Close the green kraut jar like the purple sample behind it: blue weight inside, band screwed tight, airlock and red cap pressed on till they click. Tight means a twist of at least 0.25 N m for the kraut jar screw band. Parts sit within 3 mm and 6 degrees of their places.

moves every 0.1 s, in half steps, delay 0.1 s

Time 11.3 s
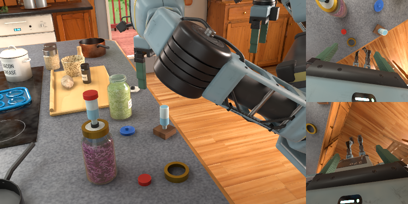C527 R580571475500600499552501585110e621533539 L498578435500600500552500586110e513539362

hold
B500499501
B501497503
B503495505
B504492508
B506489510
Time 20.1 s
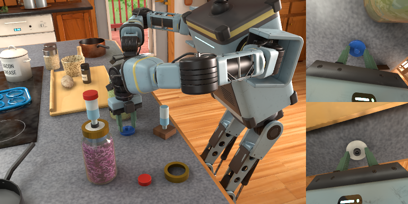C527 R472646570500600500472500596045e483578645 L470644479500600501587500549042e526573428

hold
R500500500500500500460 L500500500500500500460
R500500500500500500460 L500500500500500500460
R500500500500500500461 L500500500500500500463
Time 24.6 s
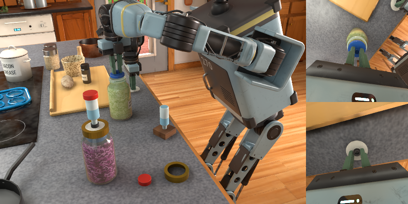C527 R472646570500600500471500596020e483577645 L462601511500600500587500549014e516552456

L501526502e499504498
L500534500
L500536500
L500536500
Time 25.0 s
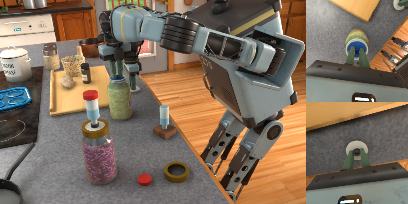C527 R472646570500600500471500596020e483576645 L462608511500600500587500549014e516555456

L500520500
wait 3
L500500500
L500498500
R500496500 L500500500500502500512
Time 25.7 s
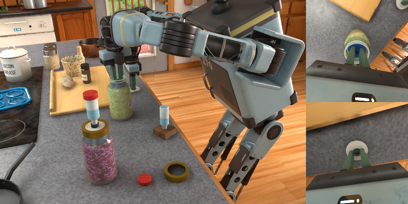C527 R472646570500600500471500596020e483576645 L462611511500600500587500550014e515556455

R499476498
R498454494 L502496499
R494436477 L502474499
R488424458 L500454497500498500540
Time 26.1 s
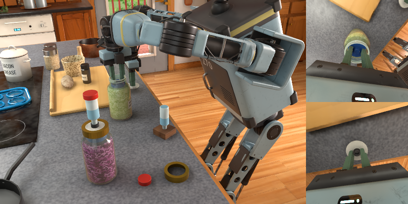C527 R471637568500600500471500596020e482573644 L462608511500600500587500549026e516555455

R482418447 L508444485500492500540
R480418444 L517444467500484500540e524466475
R484418443 L529460447501474502540e533468452
R484418443 L541492434500468500540e536488434
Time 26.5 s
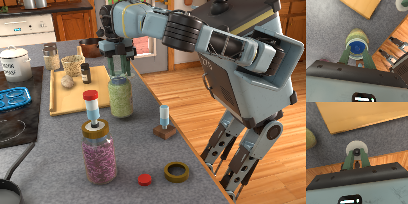C527 R467619556500600500471500596020e478564632 L465600504500600500581500559037e520549450

R484420443e491456442 L545510426500466500540e539496428
R481422443e494454440 L542510426500466500540e543498430
R479426437 L544512424500466500540e550498429
R478438430 L547516425500466500540
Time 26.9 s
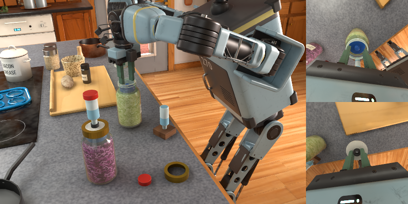C527 R462603543500600500471500596020e477555619 L475604488500600500563500577037e530550433

R473454421 L547520422500466500540
R471470412 L547524419500466497540
R469488409 L552536415499466496540e564516436
R467500408 L554554411498466494540e564522442
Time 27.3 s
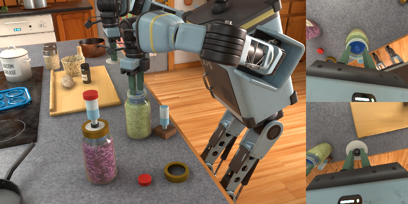C527 R457595527501600500471500596020e476552603 L483606474498600502544499590037e539551422

R470506413 L557572403495468491540e566532442
R474508425 L562590396493468488540
R503498513500500500500 L490502503502504499500
L463492546500518500503
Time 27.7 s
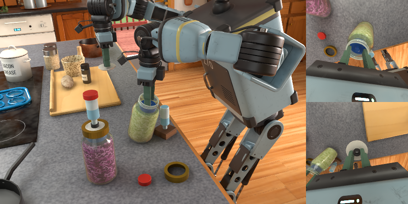C527 R454596512501600501471500596020e478553583 L493608458495600504523497597034e556554410

L472492544
L501498507496500498500
R509496495
hold
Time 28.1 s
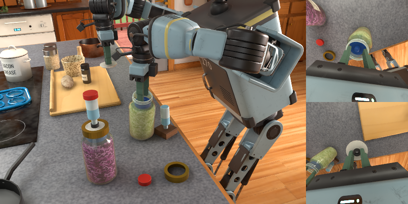C527 R455595518501600500471500596020e477553591 L488606465495600504531498595035e550554414

hold
hold
hold
hold
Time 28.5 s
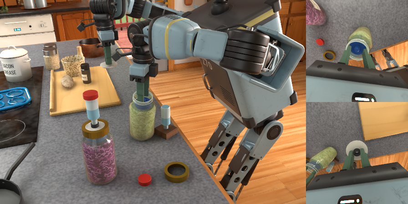C527 R454595518501600500471500596020e477553591 L488606465495600504531498595035e550553414

hold
L502500499
hold
R499500508 L500500500499500498490
R497500528 L500500503499500498490e497492505
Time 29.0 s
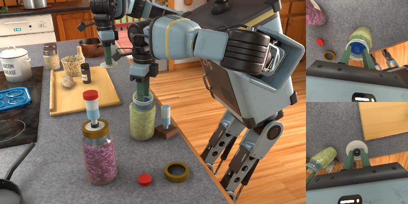C527 R454595518501600500471500596020e477553591 L488606465495600504531498595035e550553414

R495500554 L498502507e494490508
R493500576 L496504514499500498510
R493502589 L494506518497500497500
R493502594 L491508520
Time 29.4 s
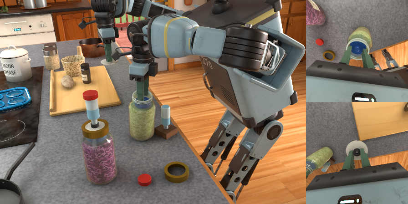C527 R453595528500600500471500596020e476553601 L487606466496600503531498595034e549552415

R492500593 L491510520499500496500
R493500592e515504584 L493510519499500496500
R494500580 L493508519497500497500
R497498562 L493506516497500497500
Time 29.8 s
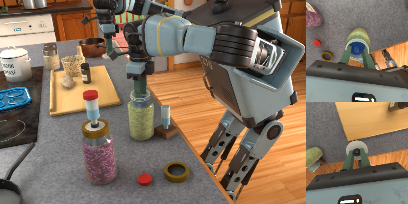C527 R451596551501600500471500596020e478555624 L485608472499600501531499595034e543552420

R498496538 L493504511
R498502517 L495504507499500498500
R498502501 L498504504
L497504503
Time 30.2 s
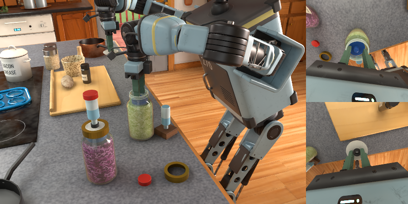C527 R451596558501600500471500596020e479556628 L484608475500600500531500595034e540551422

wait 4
R500500500
hold
L498500501
Le500494503
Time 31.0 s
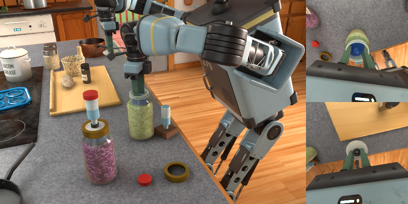C527 R451596558501600501471500596020e479556628 L484609475500600500531500595035e540552422

hold
hold
L502506499499500498492
L502506496
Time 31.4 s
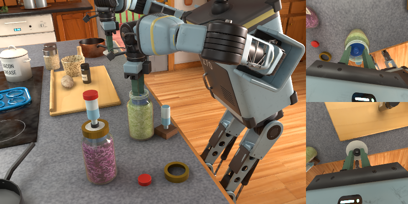C527 R451596558501600501471500596020e479555628 L484609475500600500531500595035e540551422

L502508496500500500500
L503508497
L503506497
hold
